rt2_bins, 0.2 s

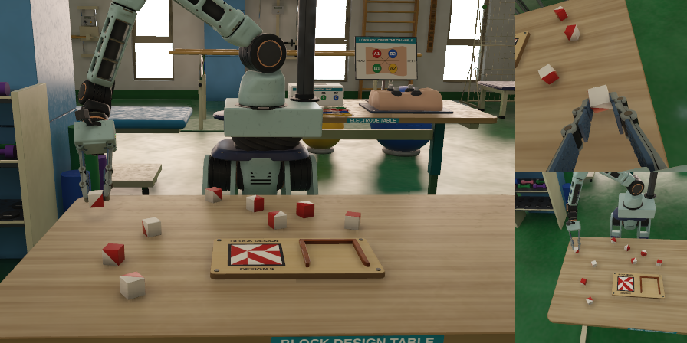R 340 -399 62, 68 14 -72, 16 -99 -3, 32. Base. Camera 1600 -66 446, -97 3 -26, 3 100 1

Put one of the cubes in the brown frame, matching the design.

0 150 161 141 154 144 114 218 128 128 128
